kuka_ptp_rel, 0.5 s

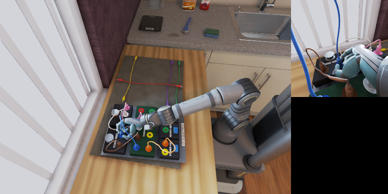R joints -31 10 -10 97 -38 12 108, 599 212 947, 47 65 -60, 82 -57 3, 4, tips 15 27 90, 15 53 92, 5 35 60. Torso joints 336. Base. Camera 448 507 1623, 9 -61 -79, -99 -14 -1

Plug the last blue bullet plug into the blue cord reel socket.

PTP_REL {A1 3.78, A2 -0.84, A3 3.74, A4 -2.64, A5 6.70, A6 2.84, A7 -7.67}
GRIP(7.6)
SET_index({index_x -1.2, index_y -0.5, index_z -0.3})
SET_middle({middle_x 0.0, middle_y 0.6, middle_z -0.9})
